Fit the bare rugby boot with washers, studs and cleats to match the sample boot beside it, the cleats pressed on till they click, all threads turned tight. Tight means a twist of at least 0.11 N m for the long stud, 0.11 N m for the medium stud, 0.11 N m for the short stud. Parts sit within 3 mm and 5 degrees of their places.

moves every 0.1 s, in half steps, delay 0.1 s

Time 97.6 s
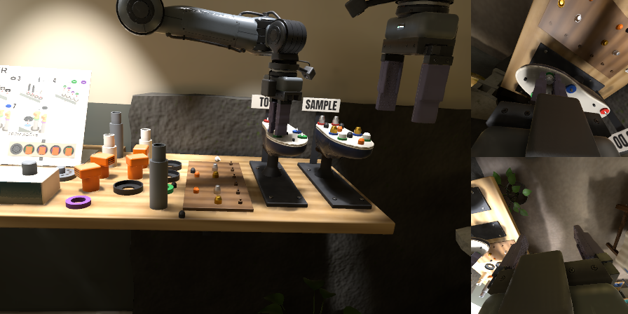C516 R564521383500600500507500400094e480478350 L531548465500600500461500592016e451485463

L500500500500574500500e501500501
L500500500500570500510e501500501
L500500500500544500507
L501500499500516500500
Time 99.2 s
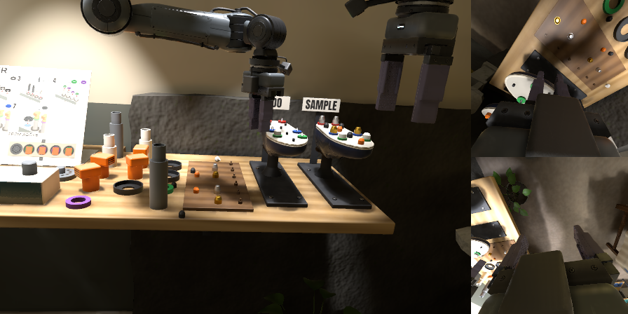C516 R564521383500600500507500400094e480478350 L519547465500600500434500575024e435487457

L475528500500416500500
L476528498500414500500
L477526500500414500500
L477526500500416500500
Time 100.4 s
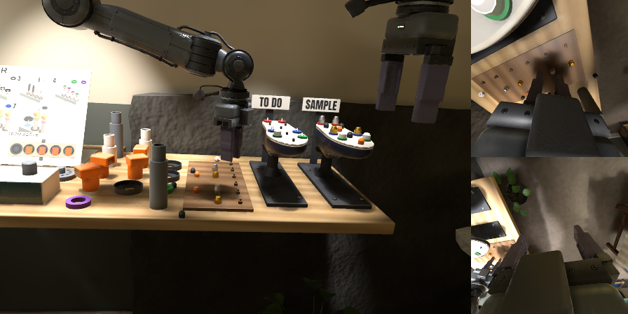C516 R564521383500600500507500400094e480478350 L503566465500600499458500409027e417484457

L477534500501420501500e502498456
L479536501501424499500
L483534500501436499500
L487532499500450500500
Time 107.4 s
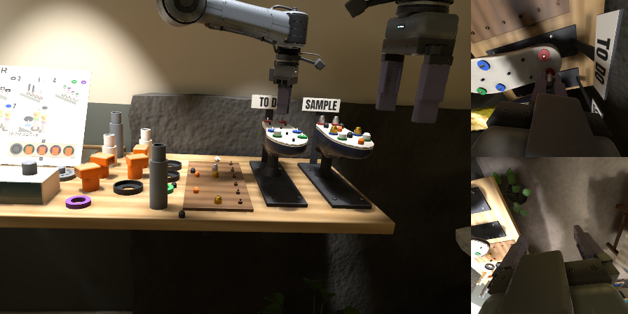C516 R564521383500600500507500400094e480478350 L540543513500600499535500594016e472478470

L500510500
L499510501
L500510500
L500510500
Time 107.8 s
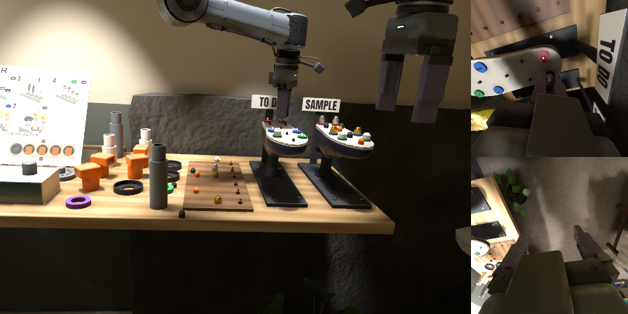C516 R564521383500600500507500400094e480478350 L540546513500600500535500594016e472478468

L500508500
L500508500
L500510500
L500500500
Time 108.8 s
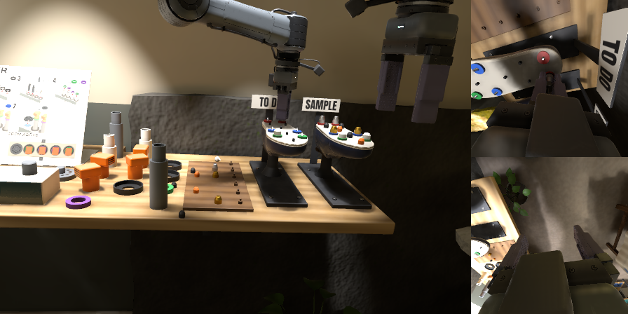C516 R564521383500600500507500400094e480478350 L540547513500600499535500594016e473478467

L500500500501568499500
L500500500500588500500
L500500500501598501500
L500500500500602500500
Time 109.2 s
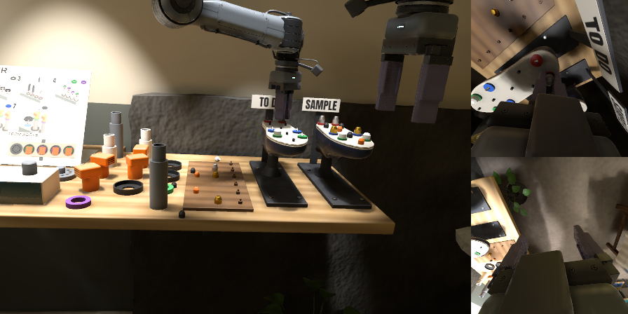C516 R564521383500600500507500400094e480478350 L540547513501600499571500570016e469480468

L500500500500604500500
L500500500500604500500
L500500500500602500500
L500500500500602500500
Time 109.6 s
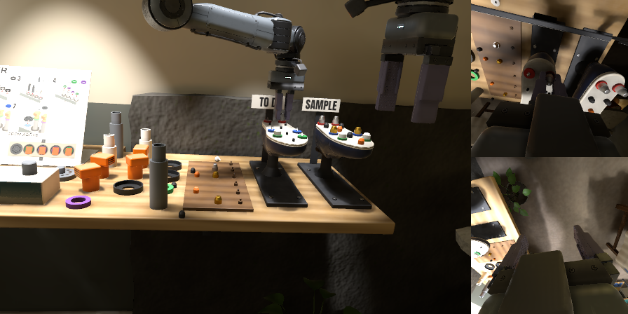C516 R564521383500600500507500400094e480478350 L540547513500600499600500498016e463482470

L500500500500602500500
L500500500501602499500
L500500500501602499500
L500500500500602500500
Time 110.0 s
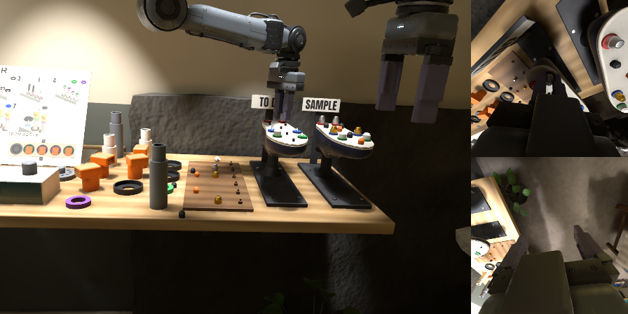C516 R564521383500600500507500400094e480478350 L540547513500600500569500428016e460482471

L500500500500602500500
L500500500500602500500
L500500500500602500500
L500500500501602501500
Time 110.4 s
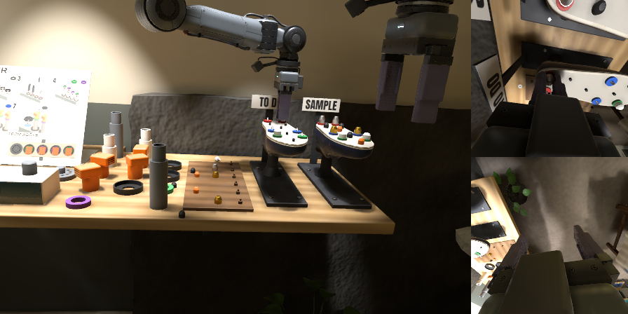C516 R564521383500600500507500400094e480478350 L540547513500600500497500400016e460482473

L500500500501602501500
L500502500500602500500
L500502500500602500500
L500502500500602500500
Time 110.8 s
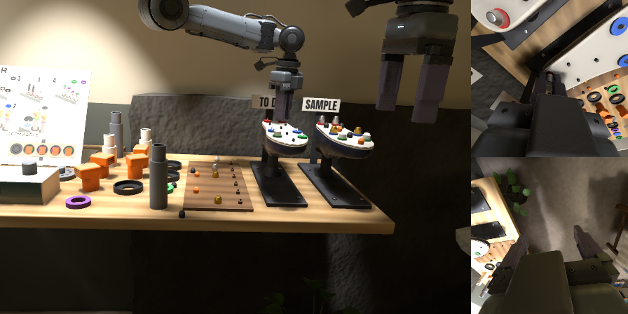C516 R564521383500600500507500400094e480478350 L540547513499600500427500432016e461481477

L500502500500602500500
L500502500500602500500
L500502500500602500500
L500502500500602500500
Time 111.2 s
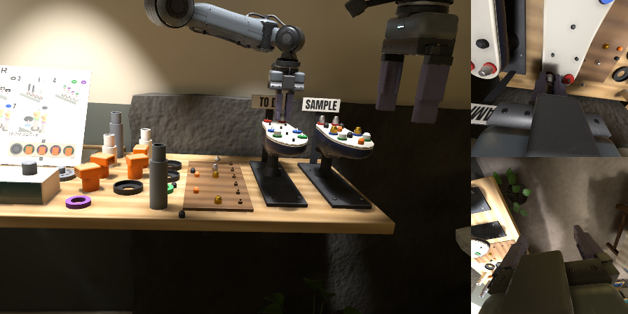C516 R564521383500600500507500400094e480478350 L540547513500600500400500504016e463479484

L500502500500602500500
L500502500500602500500
L500502500501600499500
L500502500501592499500e501480535
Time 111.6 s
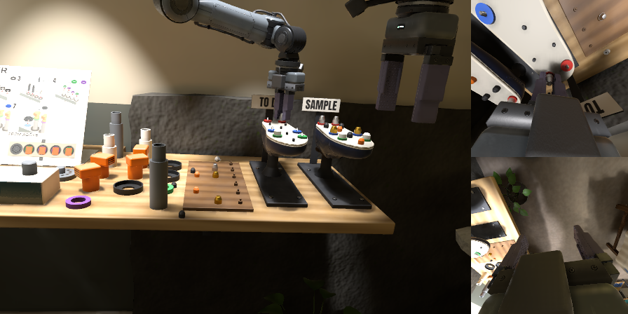C516 R564521383500600500507500400094e480478350 L540547513500600500433500574016e465474495

L500502500500576500510
L500502500500544500507
hold
hold
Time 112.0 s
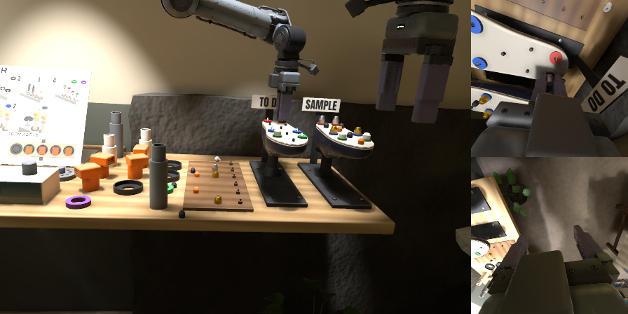C516 R564521383500600500507500400094e480478350 L540547513501600500482500598016e465470501

L500500500500494500500
L501498499500466500500
L501500499500434500500e499516473
L500500500500412500500
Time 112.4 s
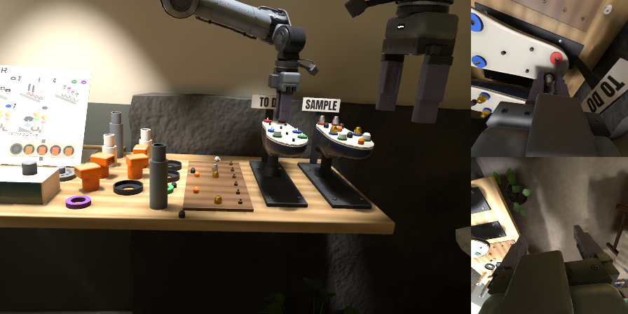C516 R564521383500600500507500400094e480478350 L540547513500600500472500596023e465471500

L500500500500400500500
L501500501500396500500e493526453
L500500500500396500500
L499502499501394501500
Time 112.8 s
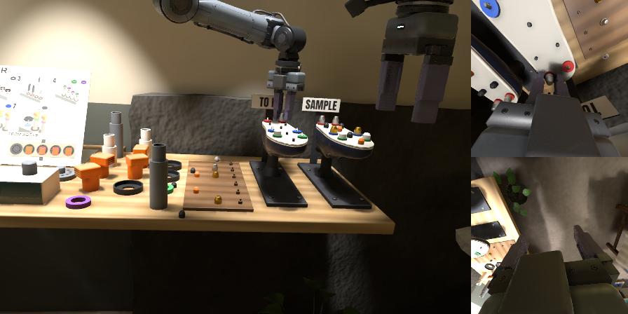C516 R564521383500600500507500400094e480478350 L540547513501600500415500553023e465476491

L499500501501394501500
L500500500500396500500
L500500500501396499500
L500500500501396501500
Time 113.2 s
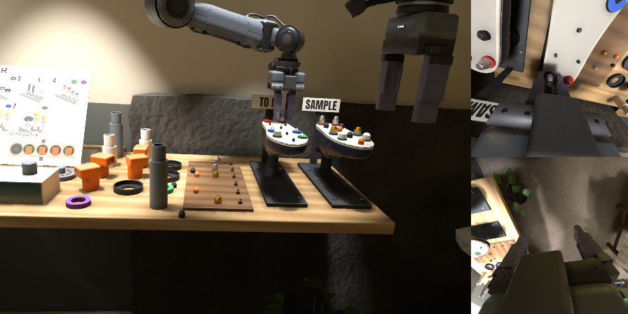C516 R564521383500600500507500400094e480478350 L540547513500600500403500474023e463480482

L500500500500396500500
L500500500501396499500
L499500499501396501500
L500500500500396500500
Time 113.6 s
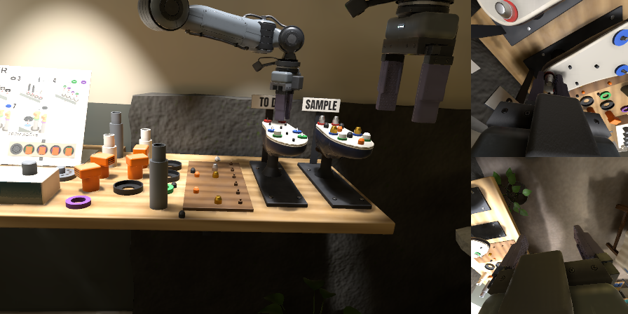C516 R564521383500600500507500400094e480478350 L540547513500600500453500412023e460482476

L503500500500396500500
L500500500501396501500
L500500500501396501500
L500500500500396500500
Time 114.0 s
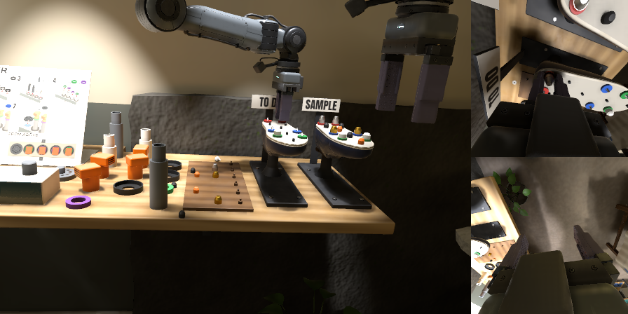C516 R564521383500600500507500400094e480478350 L540547513499600500531500405023e460482473

L500500500500396500500
L501500501500396500500
L501500501500396500500
L500500500501396501500
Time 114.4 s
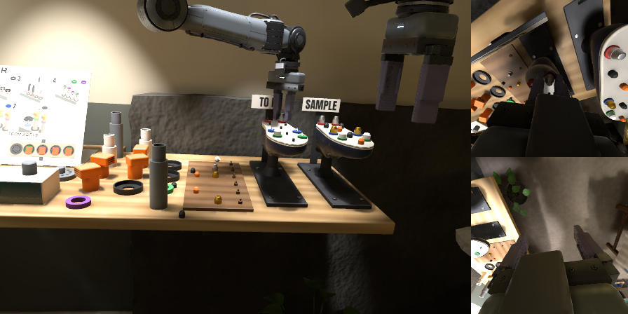C516 R564521383500600500507500400094e480478350 L540547513500600499590500457023e461482471

L499500499501396501500
L500500500500396500500
L501500501500396500500
L500500500501396501500
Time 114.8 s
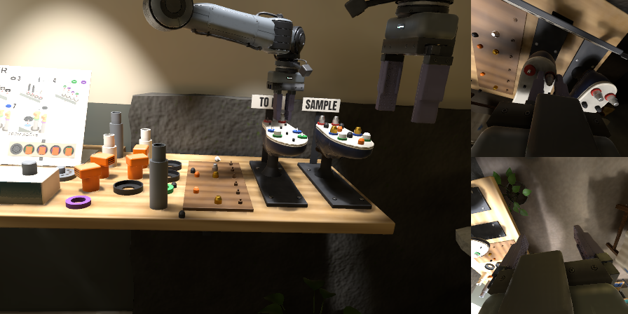C516 R564521383500600500507500400094e480478350 L540547513500600499593500536023e465481469

L500500500501396501500
L500500500500396500500
L500500500500398500500
L500500500501408501500
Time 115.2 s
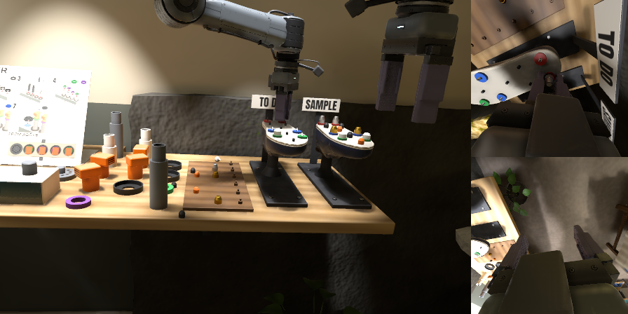C516 R564521383500600500507500400094e480478350 L540547513501600500538500592023e472479467

L500500500501424501500
L500500500500456500500
L500500500500486500500
hold
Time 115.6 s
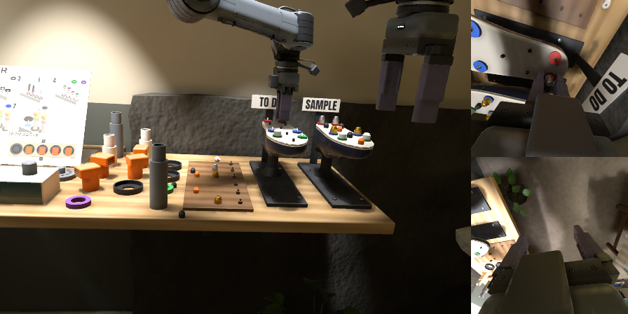C516 R564521383500600500507500400094e480478350 L540547513501600500483500599023e479475464

L500500500500500500485
hold
hold
hold
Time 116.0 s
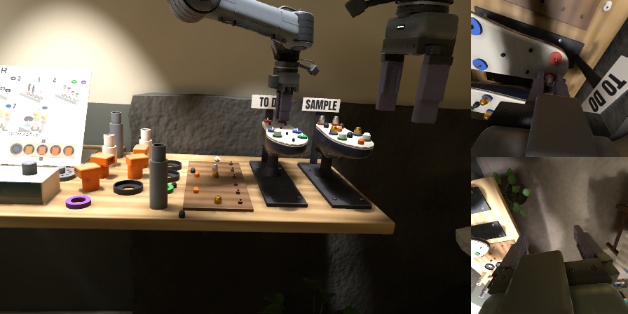C516 R564521383500600500507500400094e480478350 L540548513501600500482500598022e479475464

hold
hold
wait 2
L500500500500534500500
L500500500500570500500
